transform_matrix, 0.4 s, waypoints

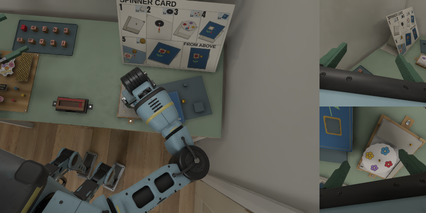R 460 -206 56, 1 -1 -100, -83 56 -1, 110. L 463 235 273, 85 -50 -18, -53 -80 -28, 110. Base. Camera 274 -364 946, 20 8 -98, 36 -93 0
right matrix: -0.558 -0.830 0.007 0.460 -0.830 0.558 -0.006 -0.206 0.001 -0.010 -1.000 0.056; gripper: 0.110
left matrix: 0.001 -0.532 0.847 0.463 -0.334 -0.798 -0.501 0.235 0.942 -0.283 -0.179 0.273; gripper: 0.110
base: 0.000 0.000 0.000

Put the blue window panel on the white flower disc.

right matrix: -0.018 -1.000 0.007 0.459 -1.000 0.017 -0.011 -0.232 0.011 -0.008 -1.000 0.056
left matrix: 0.001 -0.531 0.847 0.463 -0.335 -0.798 -0.501 0.235 0.942 -0.283 -0.179 0.274
